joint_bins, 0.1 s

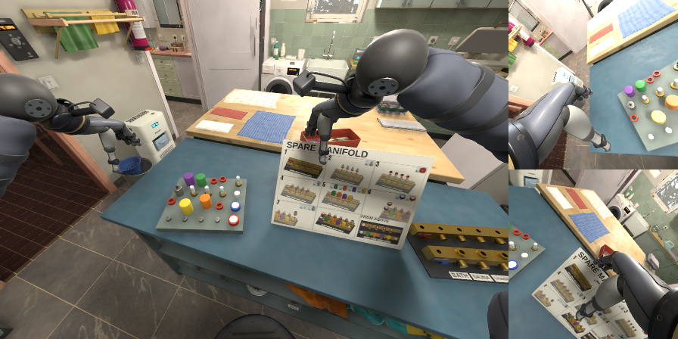R joints 103 49 -72 121 76 -97 68, 482 -169 326, 0 0 -100, 100 0 0, 96, tips 15 -12 123, 21 106 124, 4 106 125, -13 107 122, -28 104 102. L joints 58 61 -26 111 63 -97 31, 527 348 274, 0 0 -100, -100 0 0, 96, tips 15 12 123, 21 -106 124, 4 -106 125, -13 -107 122, -28 -104 102. Torso joints 716. Base. Head -2 43. Camera 132 -3 573, 73 -2 -68, -3 -100 0

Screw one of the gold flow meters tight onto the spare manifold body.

128 129 128 129 128 128 128 255 128 128 128 128 128 128 128 128 128 128 128 128 128 128 128 128 128 128 129 128 128 129 255 128 128 128 128 128 128 128 128 128 128 128 128 128 128 128 128 130 128 136 128 128
